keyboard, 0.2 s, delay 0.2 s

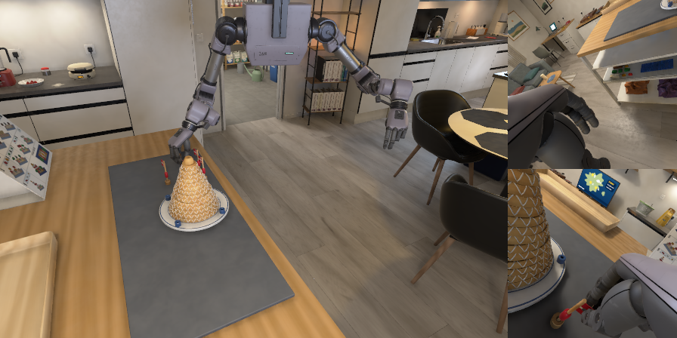R -288 628 1068, 6 99 -12, -77 -4 -64, 0, tips 15 40 124, 21 51 125, 5 51 125, -11 40 63, -27 38 58. L 549 548 1099, 0 100 0, 31 0 95, 42, tips 15 -19 124, 23 -76 125, 5 -75 125, -11 -40 66, -27 -38 59. Base. Camera 1583, 0 53 85, 100 -1 0

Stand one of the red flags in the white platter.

R> a1 r14 w2 ring 0 0 -2 little 0 0 -1 L> x1
